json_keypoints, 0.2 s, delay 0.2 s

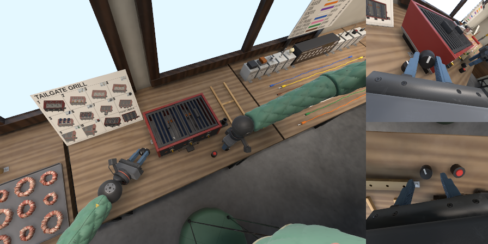R 508 -196 65, 0 0 -100, -25 97 0, 60. L 621 225 115, 58 -76 -30, -67 -65 36, 35. Base. Camera 330 186 905, 41 -23 -88, -41 -91 4
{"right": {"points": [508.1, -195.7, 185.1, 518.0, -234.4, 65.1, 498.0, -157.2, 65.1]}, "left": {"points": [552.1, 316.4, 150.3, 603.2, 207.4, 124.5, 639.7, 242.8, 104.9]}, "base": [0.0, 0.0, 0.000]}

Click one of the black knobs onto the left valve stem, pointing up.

{"right": {"points": [508.4, -196.0, 184.9, 518.2, -234.6, 64.9, 498.2, -157.4, 64.9]}, "left": {"points": [524.3, 306.7, 141.0, 597.1, 212.6, 122.5, 609.5, 225.9, 114.3]}, "base": [0.0, -0.1, 0.000]}
